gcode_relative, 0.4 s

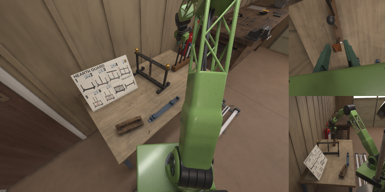R 940 -184 993, 17 -23 -96, -80 -60 0, 38. Base. Camera 16 190 1488, 62 -4 -78, -6 -100 0

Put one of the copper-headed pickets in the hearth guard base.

G91 G1 X0.2 Y-0.1 Z-1.7 A0.0 B0.0 C0.0 S0.1
